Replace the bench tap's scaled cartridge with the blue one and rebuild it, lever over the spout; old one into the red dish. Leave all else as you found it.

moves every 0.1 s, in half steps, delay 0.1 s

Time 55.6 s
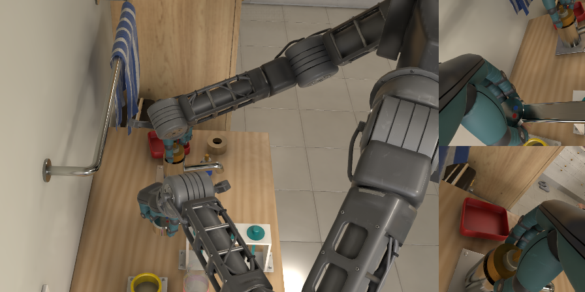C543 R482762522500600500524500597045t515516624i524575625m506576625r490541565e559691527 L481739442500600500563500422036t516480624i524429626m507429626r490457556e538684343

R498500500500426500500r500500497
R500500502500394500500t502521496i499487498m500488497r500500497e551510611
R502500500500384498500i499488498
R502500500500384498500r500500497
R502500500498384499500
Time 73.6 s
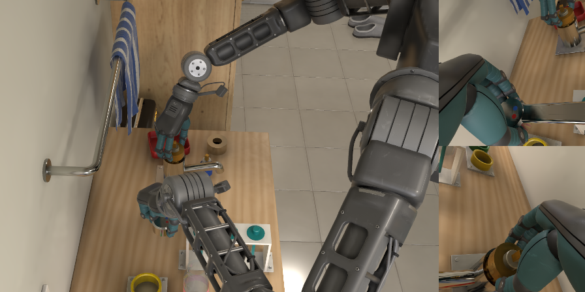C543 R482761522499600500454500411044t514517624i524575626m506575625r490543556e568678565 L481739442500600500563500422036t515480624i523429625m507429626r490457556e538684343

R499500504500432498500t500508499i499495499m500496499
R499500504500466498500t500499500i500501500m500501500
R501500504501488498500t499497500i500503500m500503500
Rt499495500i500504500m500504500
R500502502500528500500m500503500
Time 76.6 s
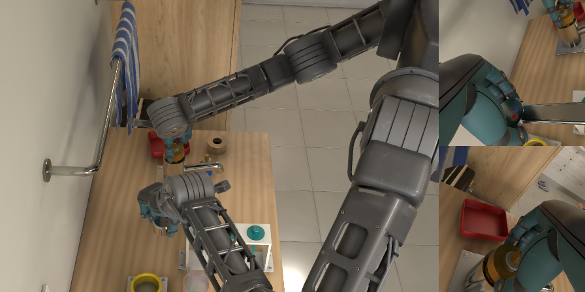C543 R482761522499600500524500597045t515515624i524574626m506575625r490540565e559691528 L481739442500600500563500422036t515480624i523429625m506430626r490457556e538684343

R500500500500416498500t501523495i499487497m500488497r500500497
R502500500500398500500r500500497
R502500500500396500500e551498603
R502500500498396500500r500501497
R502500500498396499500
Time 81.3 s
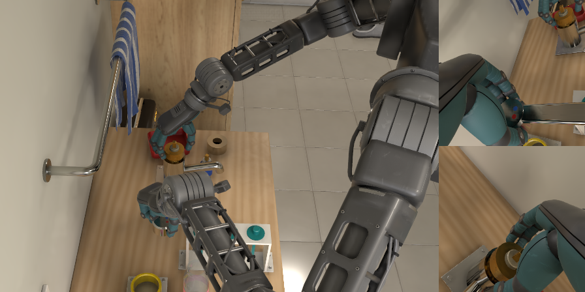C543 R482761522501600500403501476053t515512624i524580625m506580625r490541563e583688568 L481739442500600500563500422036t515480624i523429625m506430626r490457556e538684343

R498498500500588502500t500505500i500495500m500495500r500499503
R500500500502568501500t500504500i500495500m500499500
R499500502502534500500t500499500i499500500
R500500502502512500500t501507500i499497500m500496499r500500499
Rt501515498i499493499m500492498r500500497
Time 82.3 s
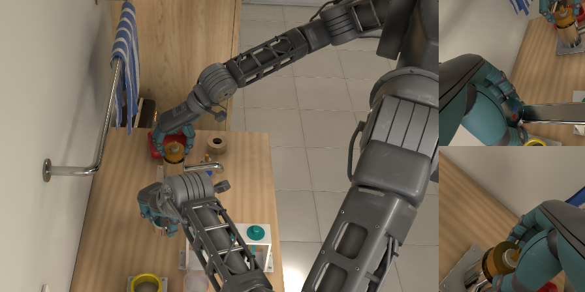C543 R482761522500600501404500472043t522518624i523577625m505575625r490540561e582687569 L481739442500600500563500422036t516480624i523429625m507430626r490457556e538684343

R501500498498428499500t492521495i500487498r500501497
R499500504500432500500t490520495i500489498
R498500509502430500500t488520495m501488497r500501497
R495498512502428500500t486519496i499493499r500501498
R496498509500424500500
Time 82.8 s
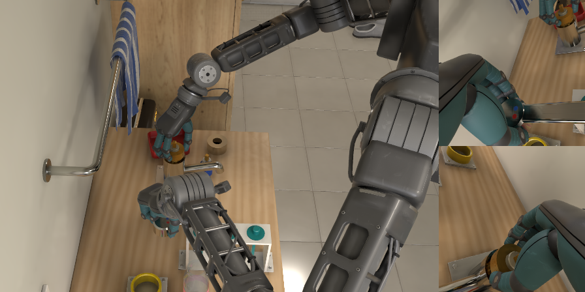C543 R482761522500600500438501422041t524519624i524575625m505576625r490542557e574681568 L481739442500600500563500422036t516480624i523429625m507430625r490457556e538684343

R497500507500416500500t484520495i499490498r500501499
R494498510500408500500
R495496503500428500500
R502494500500464498500
R508492500t498518496i499486498m502490497
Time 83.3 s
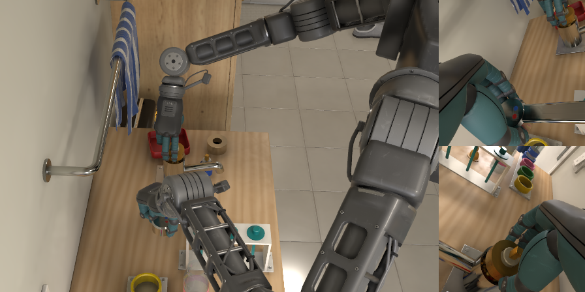C543 R481760522499600500492500400041t508520624i524578625m505574626r490543556e562681555 L480739442500600500563500422036t516480624i523429625m507430625r490457556e538684343

R508490500e500490508
Rt508517497i498487498
Rt511517497
Rt512517497
hold
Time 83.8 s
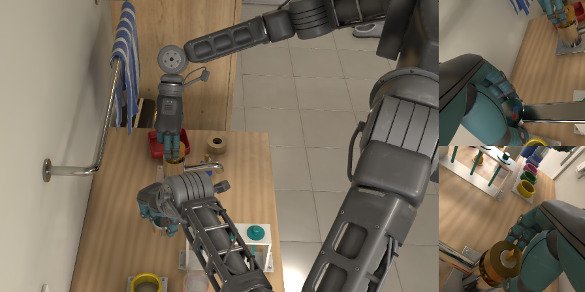C543 R481759522499600500493500400039t507521623i525576626m507574625r490543556e562679556 L480739442500600500563500422036t516480624i523429625m507430625r490457556e538684343

hold
R507494503t509519496
R507480503 Lt502466489i498519494
R506458501t510519496i497486497
R504436499t507516498i497488498m500495499
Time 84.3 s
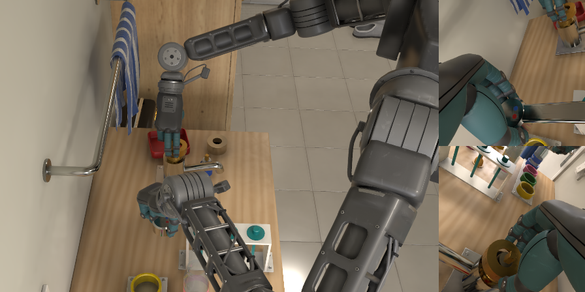C543 R482755522500600500493500400040t514519624i525576626m507572625r490543556e563678559 L481739442500600500563500422036t516480624i523429625m507430625r490457556e538684343

R512442481500518500500t504514498i497489498m500497499
R530470454500540500500t502516497e551494558
R547508431500556500500t501519496i499487498m500496499
R549532422500562500500t501521495i499486497m500495498
R546556427498560500500
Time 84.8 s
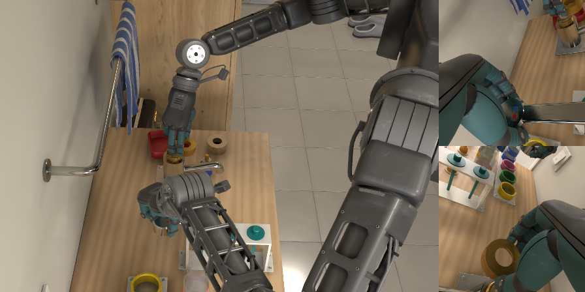C543 R489750510500600501459501409040t515519624i524577626m506572625r490543556e574677570 L481739442500600500563500422036t515480624i523430625m507430625r490457556e538684343

R541572439498556500500
R529586458498544500500
R515596476498532500500
R506596490498524500500
R501588498500518500500
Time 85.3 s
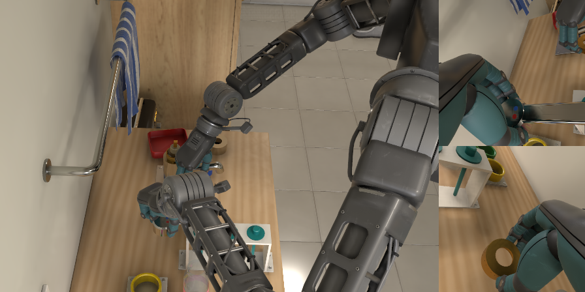C543 R496773500500600500429500429040t515520624i524577625m506572625r490543556e579688565 L481739442500600500563500422036t515480624i523430625m507430625r490457556e538684343

R500568500500510500500
R498546500500506502500
R499528502
R500522502e492502492
R500514500e490498494
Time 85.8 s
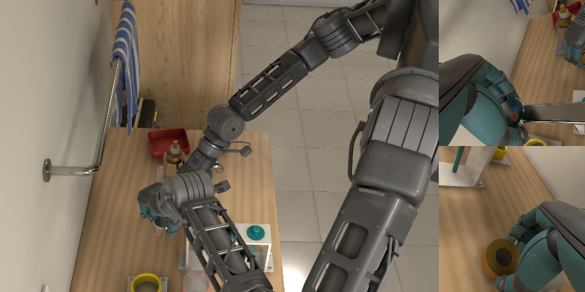C543 R496785500500600500425500434040t515520624i524577625m506572625r490543556e579693560 L481739442500600500563500422036t515480624i523430625m507430625r490457556e538684343

R498506500e495500497
hold
hold
Rt503517496i498486498m500495499
Rt501508499i499494500m500498500
R502500500t500499500i500501500m500501500
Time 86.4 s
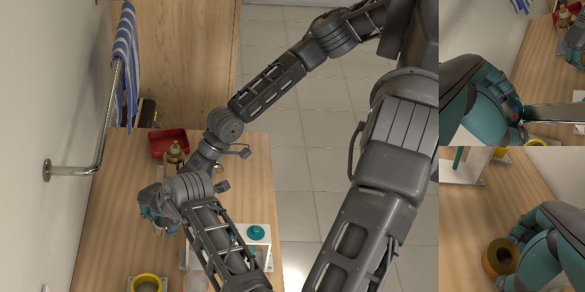C543 R495785500499600500425500434040t515520624i524577625m506572625r490543556e579693559 L481739442500600500563500422036t515480624i523430625m507430625r490457556e538684343

R502498500t500497500i500502500m500502500
Rt500496500i500504500m500504500
R500496500t500489500i500510500m500512500r500499503
R500484500t500491500i500508500r500499505
R500468500t500506500i499494499m500496500r500498510
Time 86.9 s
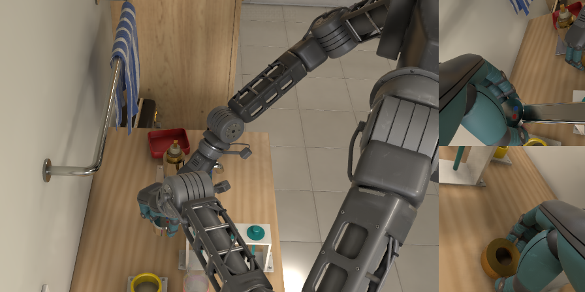C543 R496785500499600500425500434056t515512624i524585626m506581625r490542557e579693560 L481739442500600500563500422036t515480624i523430625m507430625r490457556e538684343

R499444502500504500500t500507500m500495500
R499422502500508498500i500489500
R498406500500514500500t500504500m500496500
R498402500500518500500t500499500i500501500m500499500
R494404510500524500500t501505500i500499500m500497500r500500499
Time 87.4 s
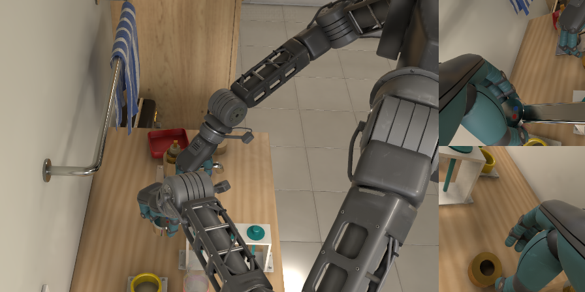C543 R495766501499600500421500439042t515518624i524575626m506576625r490540566e583689568 L481739442500600500563500422036t515480624i523430625m507430625r490457556e538684343

R483410525500528498500t500502500i500498500m500498500r500499500
R470428546500538498500t501507499i500495499m500496499r500500499e505482519
R458450564500544500500t500499500i500499500m500499500r500500501
R452472575500546500500t500499500
R452488573500544500500i500501501
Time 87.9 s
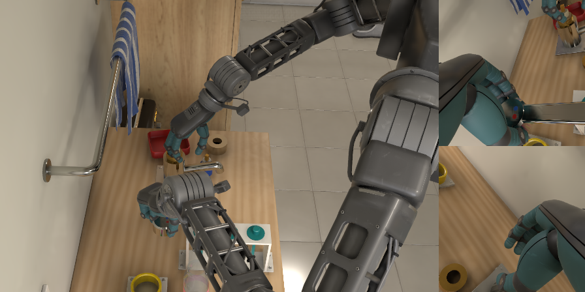C543 R489748511500600500406500467036t515522624i524573625m506573625r490540566e585685572 L481739442500600500563500422036t515480624i523430625m507430625r490457556e538684343

R462496556500534500500
R476498537500520500500r500500499
R490498517502510500500
hold
R500500498
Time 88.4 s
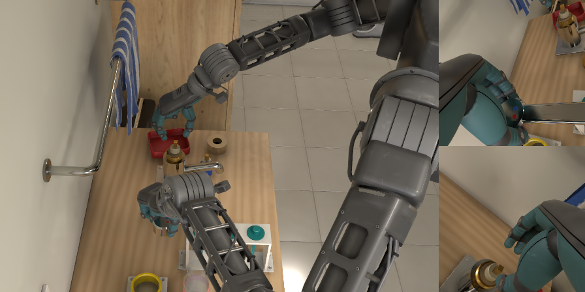C543 R482746522500600500401500489038t515520624i524574626m506573625r490540566e584686571 L481739442500600500563500422036t515480624i523430625m507430625r490457556e538684343

hold
R500504500
R500514498500498502500
R501528498
R501542498
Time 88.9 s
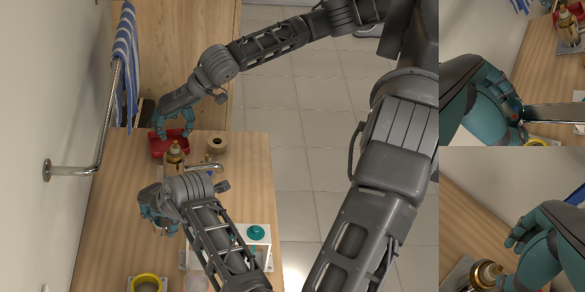C543 R482748522500600500401500488038t515520624i524574626m506573625r490540566e584687570 L481739442500600500563500422036t515480624i523430625m507430625r490457556e538684343

R501550498
R500544500
R500532500
R500516500
hold
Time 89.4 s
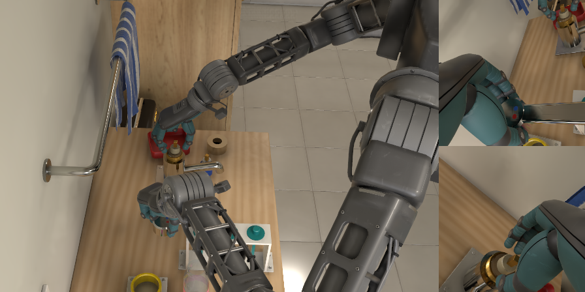C543 R482759522500600500401500488038t515520624i524574626m506573625r490540566e584690567 L481739442500600500563500422036t515480624i523430625m507430625r490457556e538684343

hold
Rt500504500i500493499m500495500
hold
Rt500504500i500494500m500495500
Rt500503500i500496500m500495500
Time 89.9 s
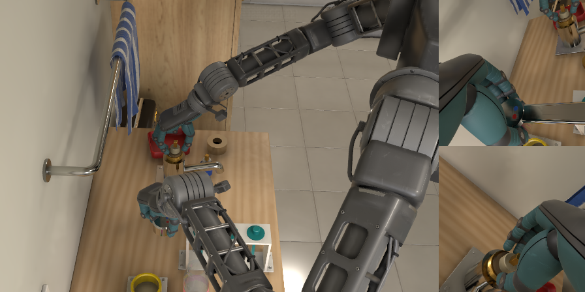C543 R482759522499600500401499488029t515524624i524567625m506568625r490540566e584690567 L481739442500600500563500422036t515480624i523430625m507430625r490457556e538684343

Rt500503500i500496500m500495500
Rt500503500i500495500m500495500
Rt500504500i500495500m500501500
Rt500504500i500495500m500501499
Rt500499500i500495500
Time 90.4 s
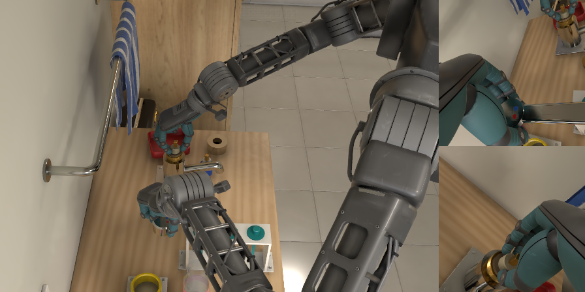C543 R482759522499600500401499488021t515528624i524561626m506566625r490540566e584690567 L481739442500600500563500422036t515480624i523430625m507430625r490457556e538684343

Rt500505499i499497499m500496499
Rt501517495i498492497m500491497r500500498
Rt503528490i497487495m499486495r500500497
Rt503530489i497484494m499488495
Rt503530488i497483493m499488495r500500497
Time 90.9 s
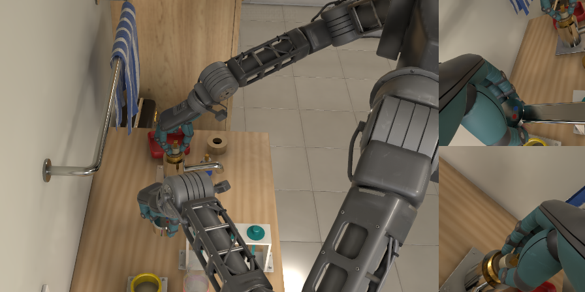C543 R482759522499600500401499488017t515530624i524561626m506562624r490540563e584690567 L481739442500600500563500422036t515480624i523430625m507430625r490457556e538684343

Ri497482493r500500497
hold
Rm500488495r500501497
hold
R499496502 Li498518495m499516494
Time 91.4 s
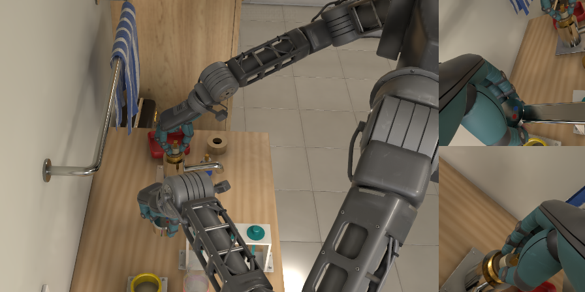C543 R482759522499600500401499488016t516530624i523561626m506562624r490541559e585690567 L481739442500600500563500422036t515480624i523430625m507430625r490457556e538684343

R499492502r500501498
R498486500e496488507
R498482500
R498476500t502527489i497481492m499486494r500501498
R498474500498500500500
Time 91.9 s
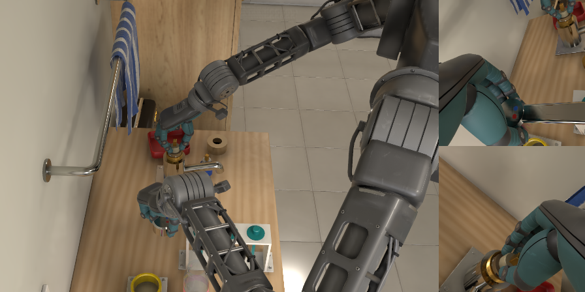C543 R482757522500600500401500488015t516531624i524560626m506563625r490542557e584689568 L481739442500600500563500422036t515480624i524429625m506430626r490457556e538684343

R498470500
R498472499i497484494m500485493
R496472499
hold
hold
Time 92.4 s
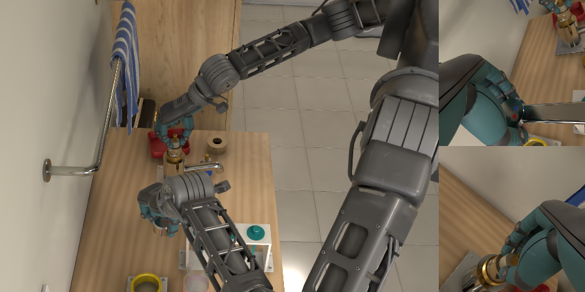C543 R482752522499600500401499488015t515531624i524559625m506563625r490543555e584687569 L481739442500600500563500422036t515480624i524429625m506430626r490457556e538684343

hold
R500480500t503525490i497486494m499486493
R499464502t502522492i497488495m499488494
R494450518500504500500t502520493i498489496m499489495
R493460541501508498500t502519494i498490496m500490496
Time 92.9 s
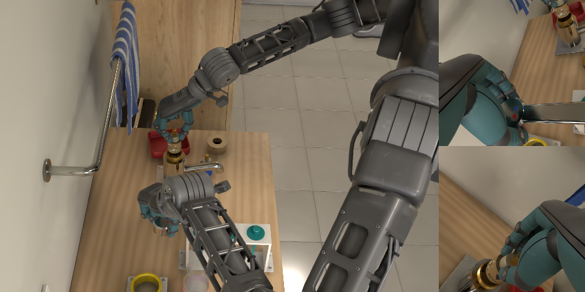C543 R481746523499600500401499489015t515531624i523559625m506562625r490543555e584685571 L480739442500600500563500422036t515480624i524429625m506430626r490457556e538684343

R490484570500516498500t502518494i498491496m500491496
R483508594500522500500t502517495i498491497
R480524606500526500500
R481534603500524500500t501516495i499491497
R485554584500518500500i499492497m500492497e497506495
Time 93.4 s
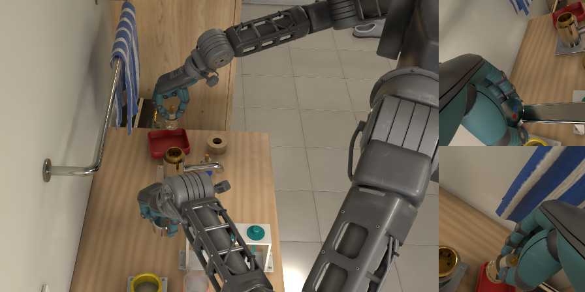C543 R477748546500600499400500507016t515530624i524558625m506562625r490543555e587683574 L481739442500600500563500422036t515480624i524429625m506430626r490457556e538684343

R491574558502514500500e492514485
R496570528e489518480
R498550509e494516483
R498526500t502515495e495510489
Re499504496
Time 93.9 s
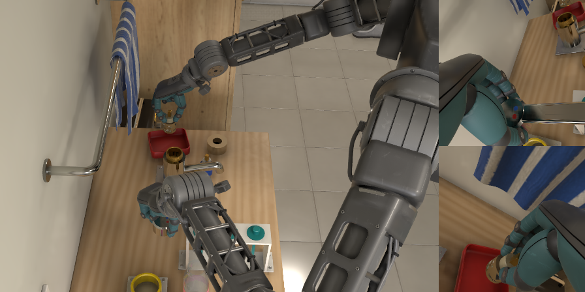C543 R476762554500600500401500513015t515530624i524558625m506562625r490543555e585687570 L481739442500600500563500422036t515480624i524429625m506430626r490457556e538684343

hold
R500498500
R500500500
R500510500
R502524500
R502542500500502500500
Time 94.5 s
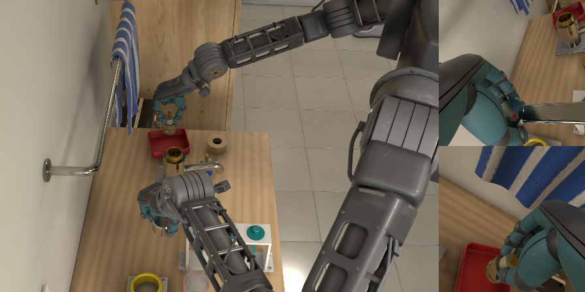C543 R476763554500600500401500513016t515530624i524558625m506562625r490543555e585688570 L481739442500600500563500422036t515480624i524429625m506430626r490457556e538684343

R502552500
R500546500
R500532500
R500522502
R500518500
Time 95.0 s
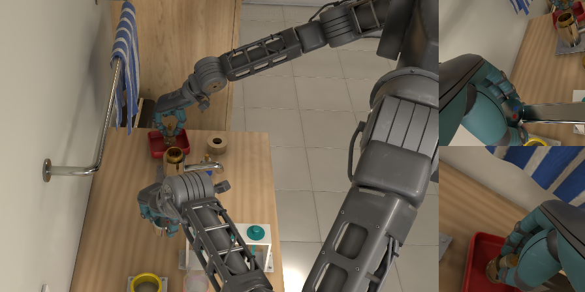C543 R476774554500600500401500514016t515530624i524558625m506562625r490543555e583691565 L481739442500600500563500422036t515480624i524429625m506430626r490457556e538684343

R500512500
hold
hold
R502506500t501512497i498495498m500494497
Rt500504499i499498499m500498499
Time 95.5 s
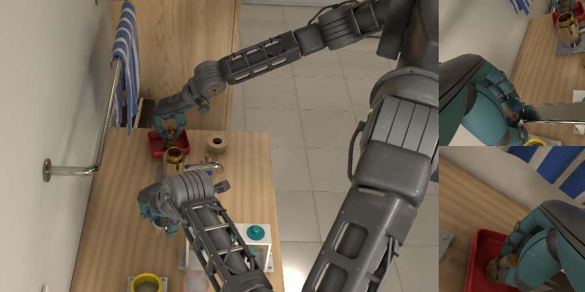C543 R476776554500600500401500514016t515530624i524558625m506562625r490543555e583691564 L481739442500600500563500422036t515480624i524429625m506430626r490457556e538684343

R502504501t500499500i500501500m500501500
R502502501t500497500i501503500m500503500
Rt500495500i501505500m500505500
R502498500t500490500i501515500m500511500r500498505
R500486500t500493500i499517500r500499505
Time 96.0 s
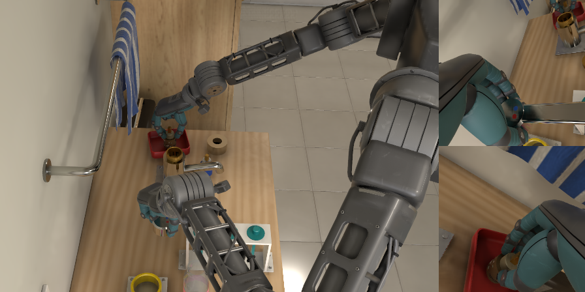C543 R476776554500600500401500514028t515524624i525565625m506568625r490542556e583691564 L481739442500600500563500422036t515480624i524429625m506430626r490457556e538684343

R500468500t500497500i499512500m500505500r500499505
R499440502i499502500r500499506e509476531
R498416500m500500501
R498400500i500497501r500499504
R501400498498498500500
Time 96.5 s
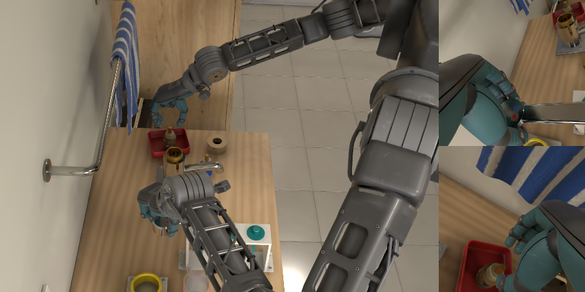C543 R476759554500600500401499514039t515520624i524574625m506574625r490540565e586686572 L481739442500600500563500422036t515480624i524429625m506430626r490457556e538684343

R515406486
R532422472500498498500
R556454452500496498500e535488527
R570484438e542498521
R578500432
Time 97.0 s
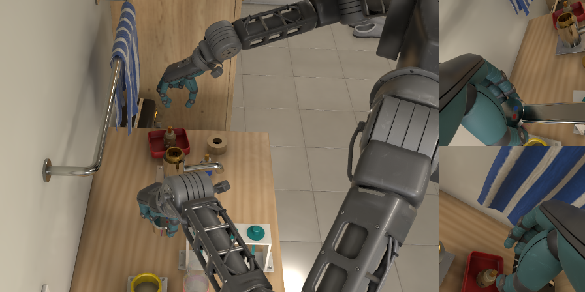C543 R487743545499600500401499512038t515521624i524573626m506574626r490540566e594682579 L481739442500600500563500422036t515480624i524429625m506430626r490457556e538684343

R576506431500496500500
R568528439
R558554449500496498500
R536578469
R515586486
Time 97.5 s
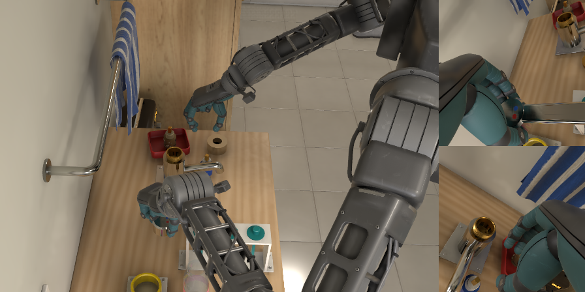C543 R502753531500600500400500509038t515521624i524573626m506574626r490540566e603688577 L481739442500600500563500422036t515480624i524429625m506430626r490457556e538684343

R503572497
R500546498e497510488
R498520500
R498506500
hold
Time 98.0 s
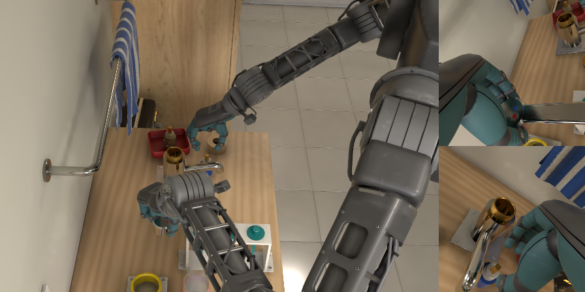C543 R503764530500600500400500509038t515521624i524573626m506574626r490540566e602691574 L481739442500600500563500422036t515480624i524429625m506430626r490457556e538684343

hold
R500514500500498500500
R500530498
R500546498
R500552498
R500546500
